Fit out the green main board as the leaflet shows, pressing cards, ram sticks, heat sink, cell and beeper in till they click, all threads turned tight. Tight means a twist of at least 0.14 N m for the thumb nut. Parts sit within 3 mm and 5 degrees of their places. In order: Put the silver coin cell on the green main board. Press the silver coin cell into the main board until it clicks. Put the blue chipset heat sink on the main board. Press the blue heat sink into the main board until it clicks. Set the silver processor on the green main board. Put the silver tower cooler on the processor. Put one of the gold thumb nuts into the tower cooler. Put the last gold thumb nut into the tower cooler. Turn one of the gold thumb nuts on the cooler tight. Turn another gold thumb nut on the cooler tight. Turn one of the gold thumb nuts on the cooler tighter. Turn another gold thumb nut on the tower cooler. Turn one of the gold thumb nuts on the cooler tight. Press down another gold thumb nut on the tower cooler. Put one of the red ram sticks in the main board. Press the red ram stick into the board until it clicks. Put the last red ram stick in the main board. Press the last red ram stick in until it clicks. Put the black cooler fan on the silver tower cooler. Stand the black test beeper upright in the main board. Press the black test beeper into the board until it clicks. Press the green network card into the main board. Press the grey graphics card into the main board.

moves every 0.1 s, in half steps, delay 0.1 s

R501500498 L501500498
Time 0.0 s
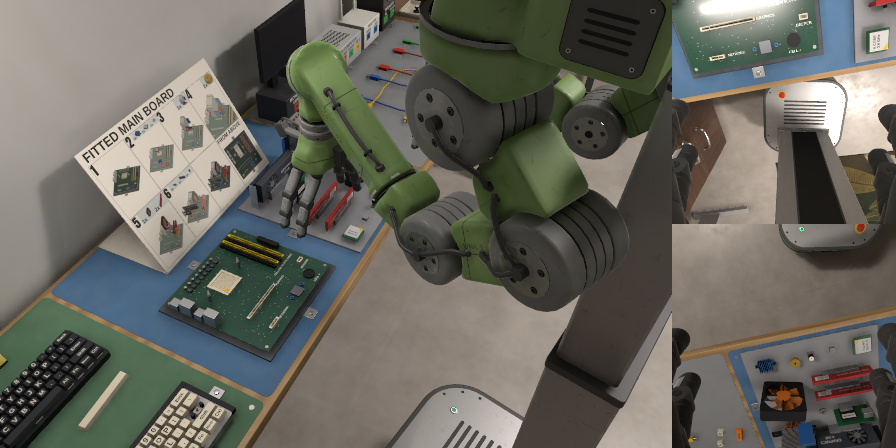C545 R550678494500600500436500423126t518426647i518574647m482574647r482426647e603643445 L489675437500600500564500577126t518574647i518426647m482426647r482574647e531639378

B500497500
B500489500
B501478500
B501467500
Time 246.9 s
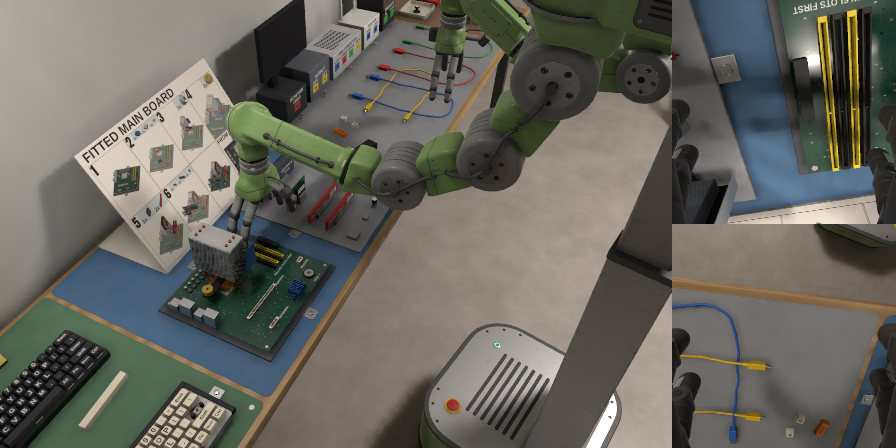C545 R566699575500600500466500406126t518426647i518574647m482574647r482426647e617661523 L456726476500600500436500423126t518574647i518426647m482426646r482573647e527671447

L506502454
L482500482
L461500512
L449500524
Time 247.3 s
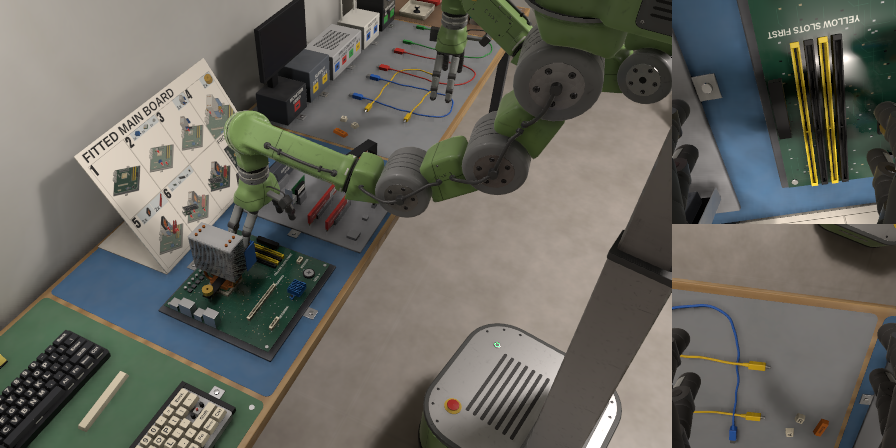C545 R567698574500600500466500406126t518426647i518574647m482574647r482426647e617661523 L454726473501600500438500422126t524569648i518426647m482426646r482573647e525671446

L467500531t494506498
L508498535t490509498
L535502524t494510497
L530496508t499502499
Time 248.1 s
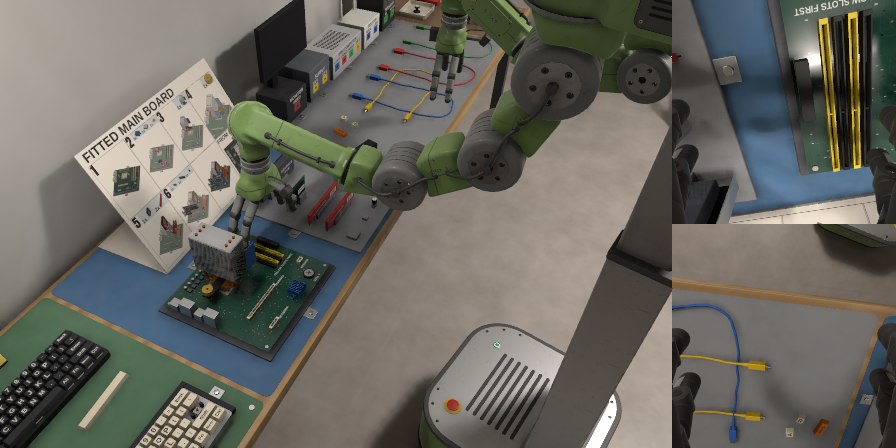C545 R566698575500600500466500406126t518426647i518574647m482574647r482426647e617661523 L456725479500600500435500424126t518574646i518426647m482426646r482573647e526671448

hold
L500500500
L500500500
hold
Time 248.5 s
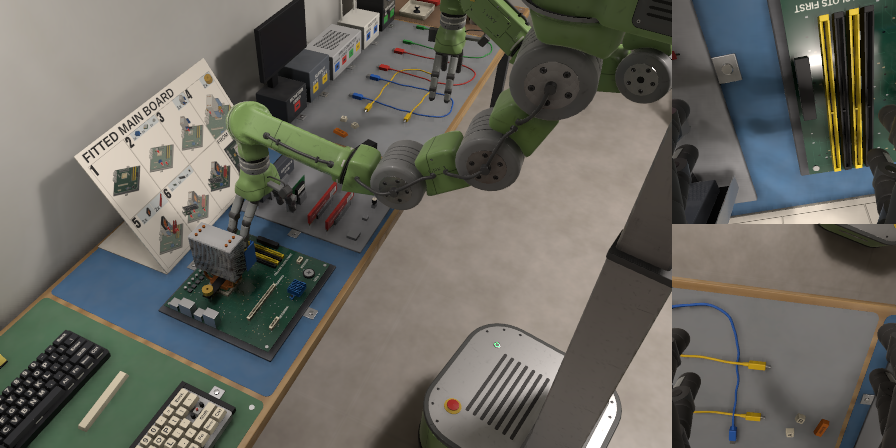C545 R566699575500600500466500406126t518426647i518574647m482574647r482426647e617661523 L455726479500600500435500424126t518574646i518426647m482426646r482573647e526671448

hold
hold
hold
L510500469
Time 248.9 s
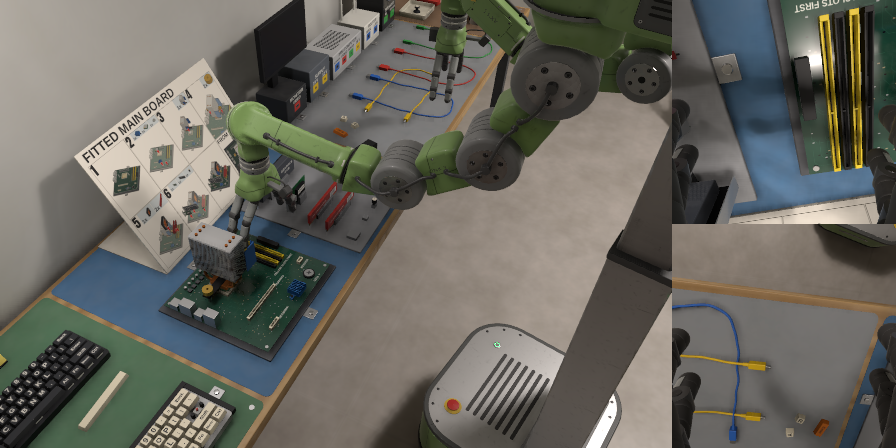C545 R566698575500600500466500406126t518426647i518574647m482574647r482426647e617661523 L455725479500600500435500424126t518574646i518426647m482426646r482573647e526671448

L516500443
L497500461
L468496498
L453498520
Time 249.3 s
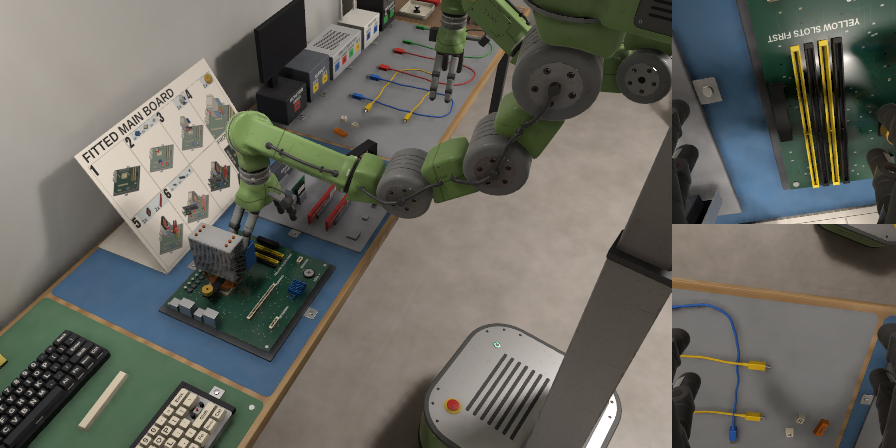C545 R566698574500600500466500406126t518426647i518574647m482574647r482426647e617661523 L455725472501600500437500423126t522570647i518426647m482426646r482573647e526671446

L453500529t497504499
L488498534t492507499
L526500525504510502500t491511498
L544504486
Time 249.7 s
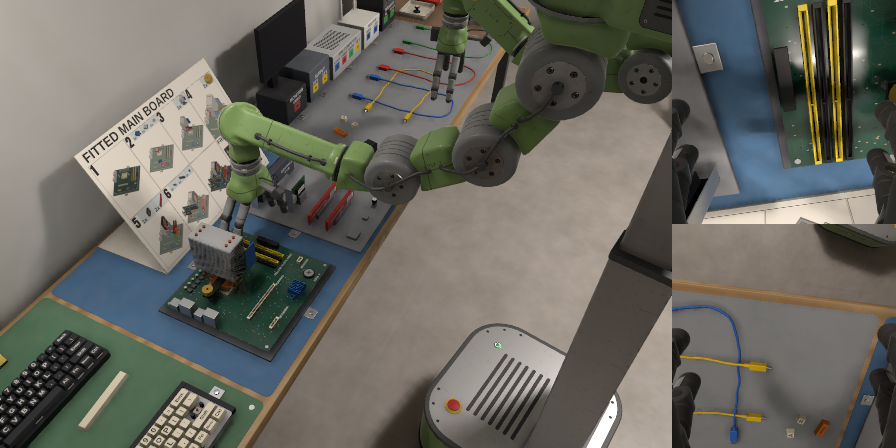C545 R566699575501600500466500406126t518426647i518574647m482574647r482426647e617661523 L453726478500600499437500423126t519575647i518426647m482426646r482573647e525670448

L532498451t499500500
L502496463t501498500
L470496497
L450498521t501502499
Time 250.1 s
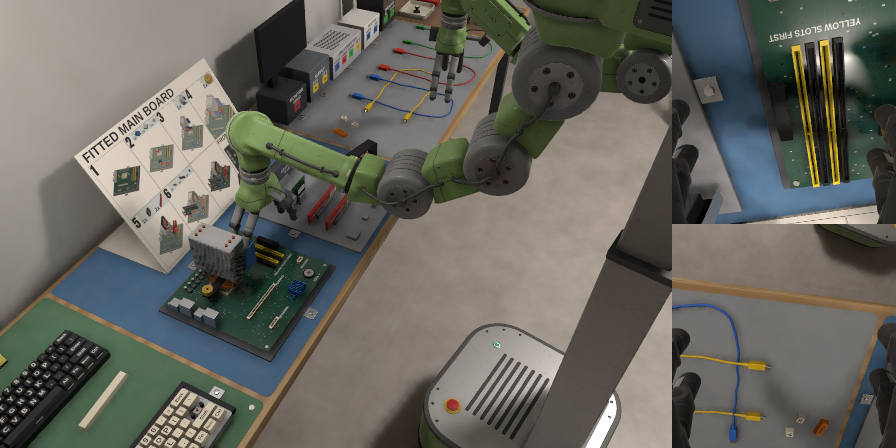C545 R567698574500600500466500406126t518426647i518574647m482574647r482426647e617661523 L454725473500600500437501422125t522567648i518426647m482426646r482573647e526671445

L451500528t498506498
L491502529t497511497
L538498518t497512496
L552498483t499502499
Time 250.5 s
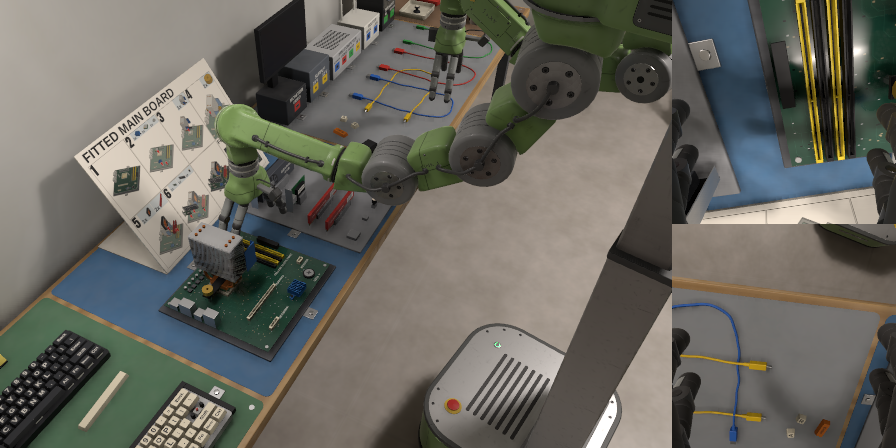C545 R565699575501600500466500406126t518426647i518574647m482574647r482426647e617661523 L454726478500600500436500423126t518576646i518426647m482426646r482573647e525670448

L534496452t500499500
L498498466
L467500500
L452502521
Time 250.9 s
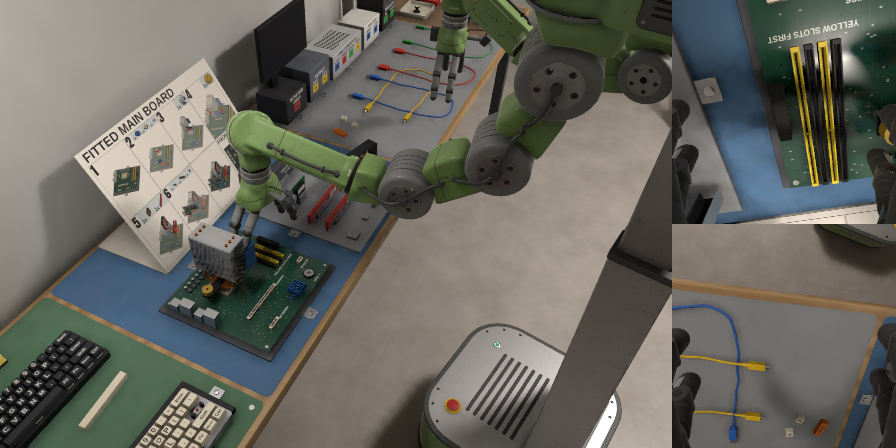C545 R567698574500600500466500406126t518426647i518574647m482574647r482426647e617661523 L455725472500600500437500423126t522572647i518426647m482426646r482573647e526671445

L452502530t497502500
L486500533t491504500
L526502524t490509498
L545504484
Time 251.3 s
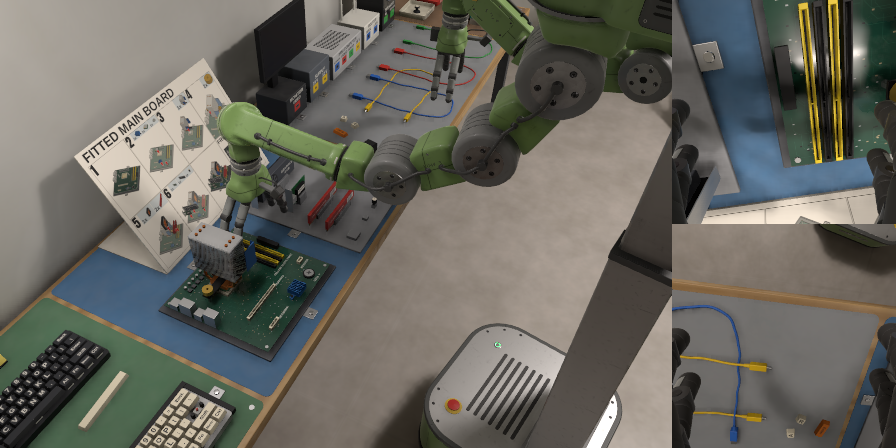C545 R566699575501600500466500406126t518426647i518574647m482574647r482426647e617661523 L453726478500600499437500423126t518574647i518426647m482426646r482573647e525670448

L532498451t500501499
L501496465t501499500
L470498497
L453500520t500502499
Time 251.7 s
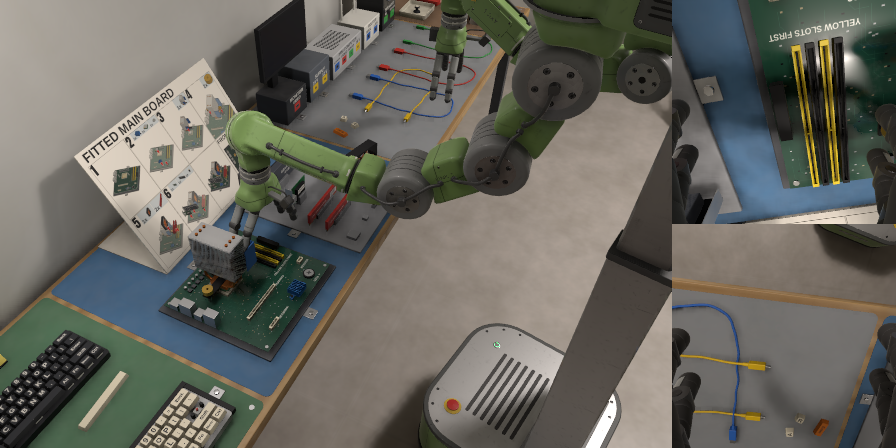C545 R567698574500600500466500406126t518426647i518574647m482574647r482426647e617661523 L455725472500600500437500423126t521569648i518426647m482426646r482573647e526671445

L450502530t498505498
L485500531t497510497
L535498524t497512496
L545496513t498503499
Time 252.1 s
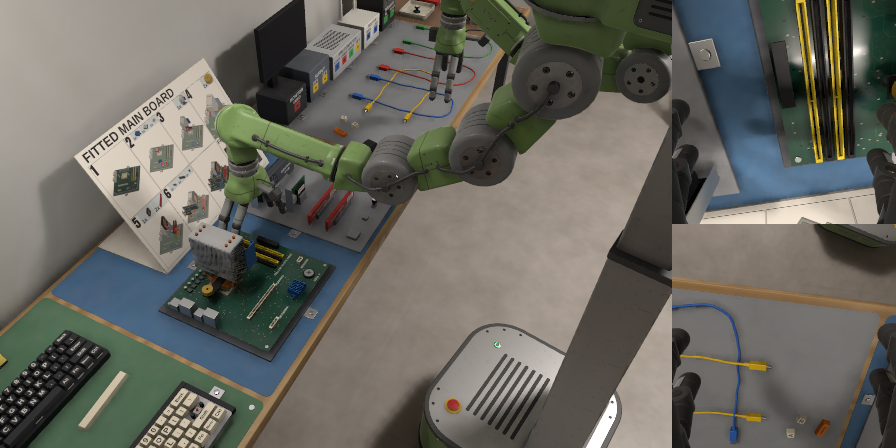C545 R565699575501600500466500406126t518426647i518574647m482574647r482426647e617661523 L454726479500600500436500423126t519576646i518426647m482426646r482573647e525670448

Lt499499501
hold
L502498501
L493500501t500499500
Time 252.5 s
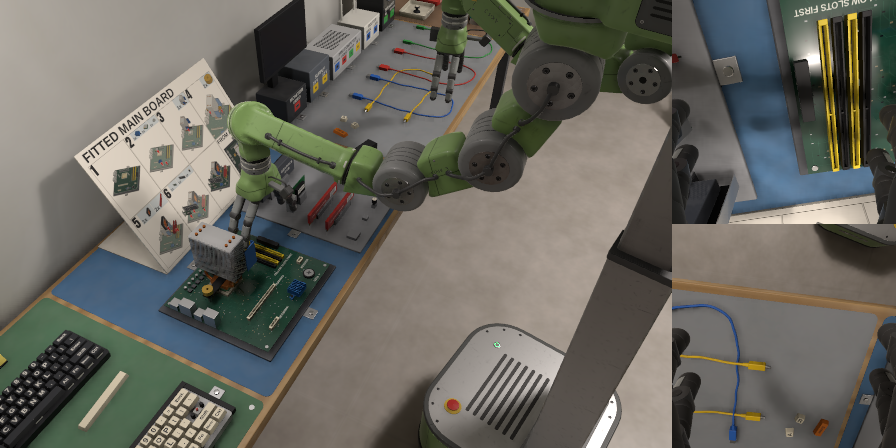C545 R566698575500600500466500406126t518426647i518574647m482574647r482426647e617661523 L456725479500600500436500424126t518574647i518426647m482426646r482573647e526671448

L470502492
L454502480
L482500472
L524498469
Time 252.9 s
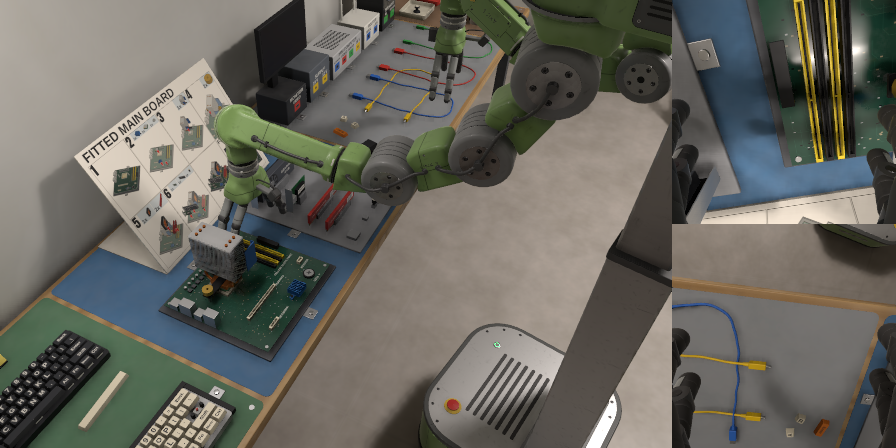C545 R566699575500600500466500406126t518426647i518574647m482574647r482426647e617661523 L450725475500600500436501424126t518574647i518426647m482426646r482573647e522668447

L547498471
L551500476t503502499
L531500506t505507498
L501494545t504506498
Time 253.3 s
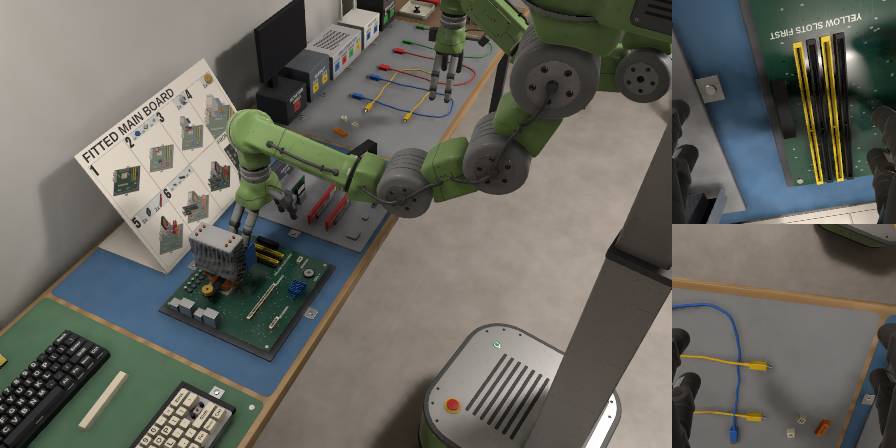C545 R566698575500600500466500406126t518426647i518574647m482574647r482426647e618661523 L457725473499600500435500424126t517573647i518426647m482426646r482573647e529673445

L490496544t501501500
L495500520498500499500
hold
L504498497
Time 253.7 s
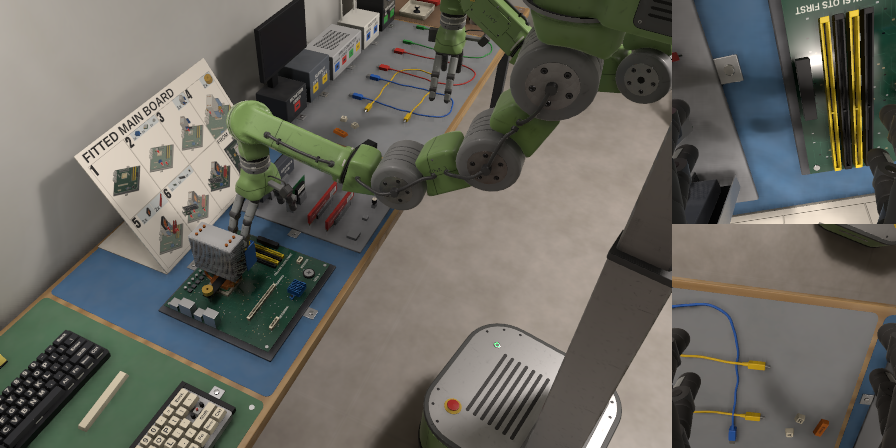C545 R566699575500600500466500406126t518426647i518574647m482574647r482426647e617661523 L456725479500600499435500424126t519574647i518426647m482426646r482573647e526671448

L502498492
L492500480502498501500
L482502474
L484502477
